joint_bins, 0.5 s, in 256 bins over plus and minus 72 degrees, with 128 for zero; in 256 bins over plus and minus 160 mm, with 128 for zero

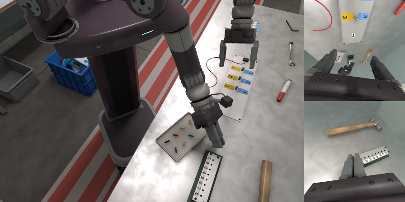R joints -48 58 32 68 61 -38 129, 523 139 83, 78 5 -62, 34 -87 35, 7. L joints 59 7 64 99 -97 -39 -20, 318 348 152, 56 -29 -78, 77 54 35, 94. Torso joints 791. Camera 674 -161 691, -52 25 -82, 44 90 -1

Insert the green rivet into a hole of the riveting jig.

123 158 132 94 132 79 180 1 128 128 128 128 128 128 128 255 128
